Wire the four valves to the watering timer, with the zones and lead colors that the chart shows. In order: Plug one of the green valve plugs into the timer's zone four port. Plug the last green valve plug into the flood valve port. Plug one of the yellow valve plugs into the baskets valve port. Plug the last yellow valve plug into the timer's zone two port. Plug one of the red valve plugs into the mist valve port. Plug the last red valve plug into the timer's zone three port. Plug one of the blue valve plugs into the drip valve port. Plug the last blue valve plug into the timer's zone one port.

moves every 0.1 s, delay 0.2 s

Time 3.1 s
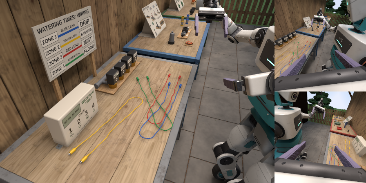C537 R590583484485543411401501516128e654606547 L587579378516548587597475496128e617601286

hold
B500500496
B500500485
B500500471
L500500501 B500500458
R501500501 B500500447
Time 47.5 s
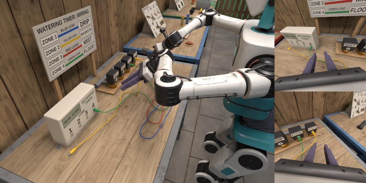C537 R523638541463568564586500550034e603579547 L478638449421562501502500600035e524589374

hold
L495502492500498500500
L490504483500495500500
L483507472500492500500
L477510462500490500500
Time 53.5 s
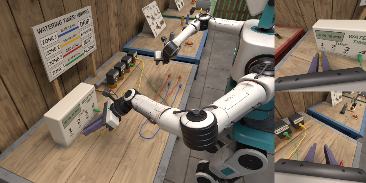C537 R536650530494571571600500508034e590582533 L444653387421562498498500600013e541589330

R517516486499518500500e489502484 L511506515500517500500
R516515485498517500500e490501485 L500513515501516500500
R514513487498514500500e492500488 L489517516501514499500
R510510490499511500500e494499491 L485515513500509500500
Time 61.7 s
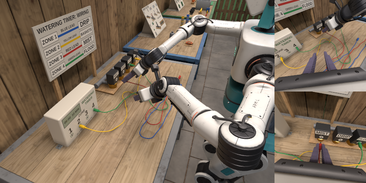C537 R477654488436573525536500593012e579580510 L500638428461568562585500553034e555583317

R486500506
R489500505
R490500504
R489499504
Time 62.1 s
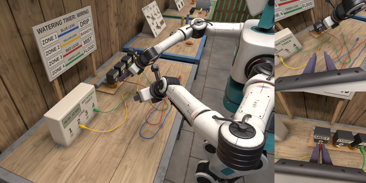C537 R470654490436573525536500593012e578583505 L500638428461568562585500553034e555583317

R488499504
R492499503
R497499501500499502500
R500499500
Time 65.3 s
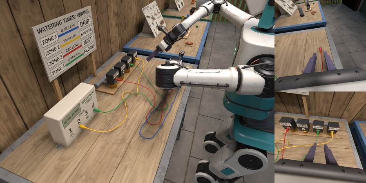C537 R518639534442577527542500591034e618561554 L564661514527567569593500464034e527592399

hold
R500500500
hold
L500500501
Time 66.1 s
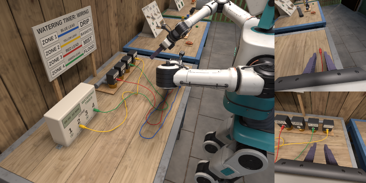C537 R521639537443578527543500590034e621561555 L566663517526567569594500465034e528593403

L507516517
L504512509
L501506503
hold
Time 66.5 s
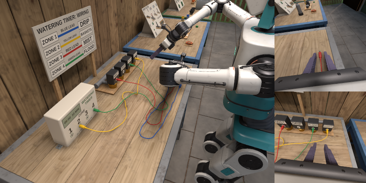C537 R521639537443578527543500590034e621561555 L569670525525567570594499467034e532597411

hold
L500500500500500500466
hold
hold
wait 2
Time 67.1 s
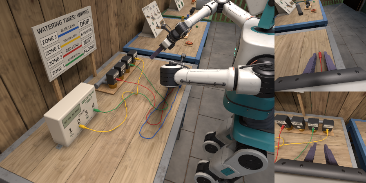C537 R521639537443578527543500590034e621561555 L569670525525567570594500467028e532598411

hold
L500498500
L499489500500498500500
L498478500500496500500
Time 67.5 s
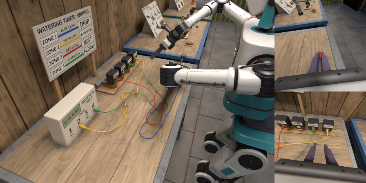C537 R521639537443578527543500590034e621561555 L569670525525567570594500467012e532598411

L493470495500491500500
L488469490500486500500
L486476489500486500500
L488487491500490500500
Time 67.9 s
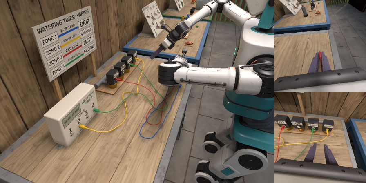C537 R521639537443578527543500590034e621561555 L566658523515567573598500480012e529594406

L493495496500495500500
hold
hold
hold
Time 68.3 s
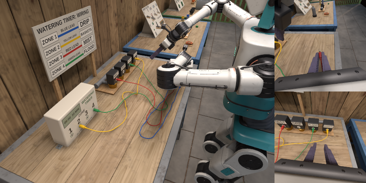C537 R521639537443578527543500590034e621561555 L563654520508567574599500489012e528594403

hold
L501501500
hold
L501501499
hold
L500500500
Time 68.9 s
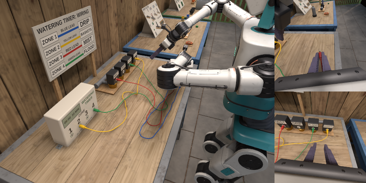C537 R521639537443578527543500590034e621561555 L563655520508567574599500489012e528595403

hold
R502500502500502500500 L497499497500499500500
R505500505500504500500 L491499492500497500500
R510500509500507500500 L483498483500494500500e494499481
R515500514500511500500 L473497474500491500500e492499470
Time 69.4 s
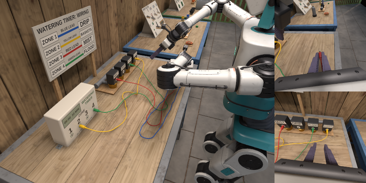C537 R522639538444578528545500589034e621561555 L562654519507567574600500490012e528595401

R519500518500514500500 L467495468500488500500e492500463
R522500519500516499500 L464495465500487500500e494500461
R523500520500517499500 L462495463500487500500e496498460
R523500520500518500500 L461495462500487500500
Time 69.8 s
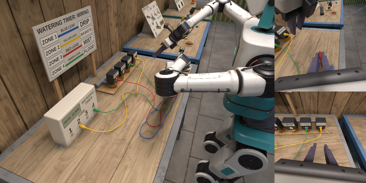C537 R529639545450578537560500580034e624561556 L550653507496567574600500506012e525595386

R523500520500517500500 L461495462499487500500
R521500518500515500500 L462496463499486500500
R518500515500512499500 L462496463500486500500e504495463
R513501510501509499500 L462497462500487500500e506494464
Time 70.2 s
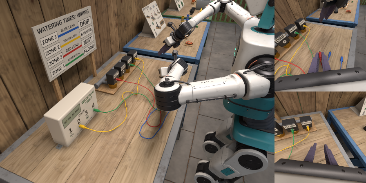C537 R539639553461578549579501562034e626561557 L533650490481567572597500526012e525595368

R507500506501506500500 L462498462500487500500e508495466
L462499462499487500500
L462500461499488500500
L462500461500488500500
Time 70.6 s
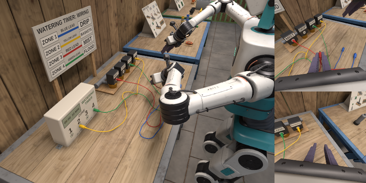C537 R544639557467578554585500552034e627561558 L516649472467567567589500545012e529592352

L462501461500488500500e512495474
L462502461500488500500e512495477
L462503461500488501500e512497480
L463504461500488501500
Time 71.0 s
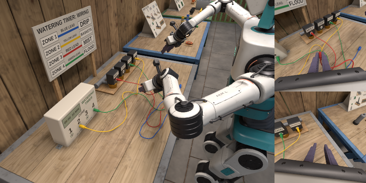C537 R544639557467578554585500552034e627561557 L499649455456567559580499560012e535591340

L463504461499488500500
L463505461499488500500
L463506461500488500500
L463505461500489500500
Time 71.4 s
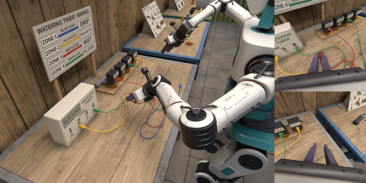C537 R544639557467578554585500552034e627561557 L483651437445567550567500574012e540590332

L462505461500489500500e505495493
L462507463500488501500
L461509470500487501500
L461515481500487500500
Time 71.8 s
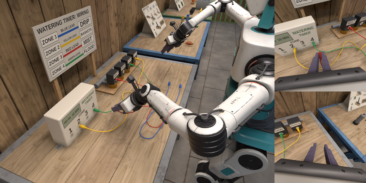C537 R544639557467578554585500552034e627561557 L466654419437567540553500585012e542589329

L466517492499489500500
L476513500499493501500
L487508503500496501500
hold
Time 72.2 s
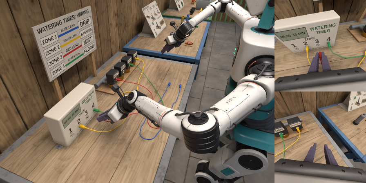C537 R544639558467578554585500552034e627561557 L450660412432567528538500592012e538593335

hold
hold
hold
hold
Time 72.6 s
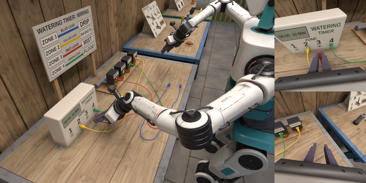C537 R544639557467578554585500552034e627561557 L448661413431567527536500593012e537593337

L499499501
hold
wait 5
L492500503
L485500506
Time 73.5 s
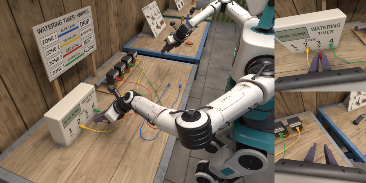C537 R544639557467578554585500552034e627561557 L448661413431567527536500593012e537593337

L485500507
L487499505
L489499504
L490500504
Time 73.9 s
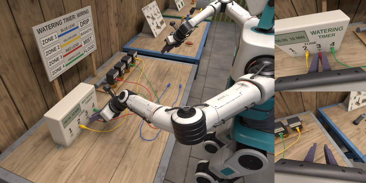C537 R544639558467578554585500552034e627561557 L442661416431567527536500593012e534594342

L489500504
L488500504e496497508
L492500503
L497499501
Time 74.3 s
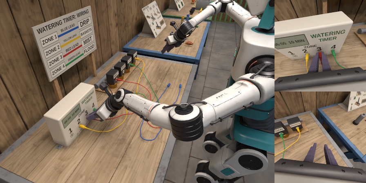C537 R544639557467578554585500552034e627561557 L440661416432568526536500593012e532593344

L499499500
L501499499
hold
L501499500
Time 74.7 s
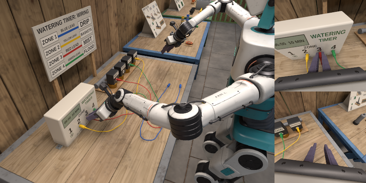C537 R544639558467578554585500552034e627561557 L440661416431567527536500593012e533593344

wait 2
R501502491500503500500 L500499500500500500522
R501504481500507500500e479496490
R500508469500511499500e466495483
R501511459500515499500 L500499500
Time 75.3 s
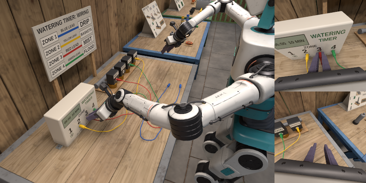C537 R544640555469578554587500549034e622561555 L440661416431567527536500593012e533593344

R501514452500518500500
R501515449500518500500
R501517448500518500500 L500501500
R501518448500518500500 L500500500
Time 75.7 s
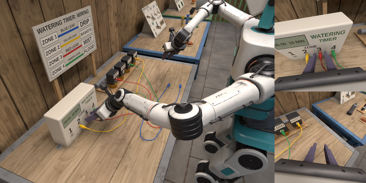C537 R544645536483578560596500527034e602563542 L440661416431567527536500593034e533593344

R501519449500518500500e463519457 L503494499
R501520450500518500500e469520457 L507487497
R502520452500517500500e474522457 L513477494
R501519455499515500500e480517459 L519469492
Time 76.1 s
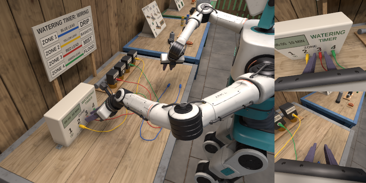C537 R545653513501578563600500499034e585572523 L441659416431567527536500593034e533592342

R501515466499511500500e486508465 L525471490499500498500
R500510478500507501500 L529477489499500496500
R500505490500504501500 L524485491499500496500
R500501497 L516492494499500497500
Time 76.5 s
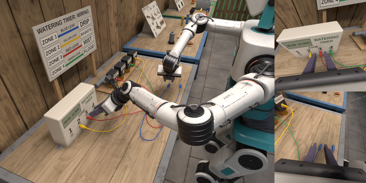C537 R546660496514578561598499479034e578578507 L450647412432568526536500593034e539587333

L508497497499500498500
hold
L501500500
hold
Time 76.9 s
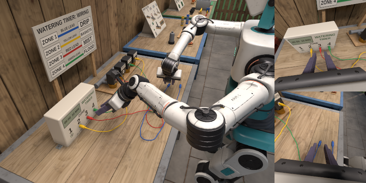C537 R546661494515578561597500476034e578578507 L456644410434571525536500593034e541586330

R500501501
R500503502500503500500
R500505504500506500500
R500507507500510500500
R501509509500513500500
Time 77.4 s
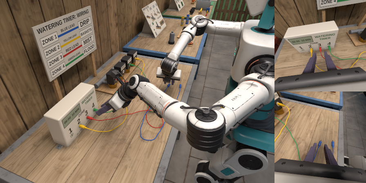C537 R546662495518578560596500472034e578579507 L456644410434571525536500593034e541586330

R501511509500513500500
R501512510500511500500
R502513508500506500500
R502512506
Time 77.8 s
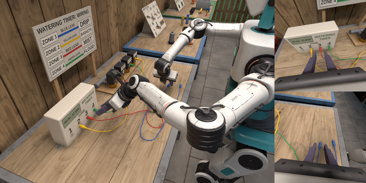C537 R546667499529578556589500454034e578584507 L456644410434571525536500593034e541586330

R502507503
hold
hold
R499500500500500500466
